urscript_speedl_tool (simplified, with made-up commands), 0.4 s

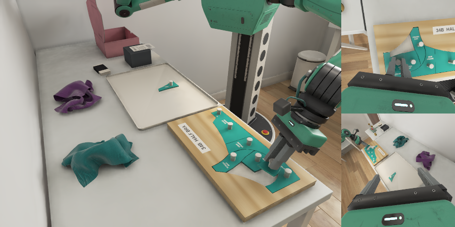R -132 119 1084, -4 64 -77, -99 7 10, 110. L 228 431 424, -39 92 -6, -16 0 99, 15. Base. Camera 501, -2 56 83, 100 3 0

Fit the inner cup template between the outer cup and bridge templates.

right: speedl(in_tool([0.000, 0.000, 0.000, 0.00, 0.00, 0.00]), a=5)
right: rq_move(0)
left: speedl(in_tool([-0.001, 0.004, 0.006, 0.00, 0.00, 0.00]), a=5)
left: rq_move(227)
set_base([0.000, 0.000, 0.000])
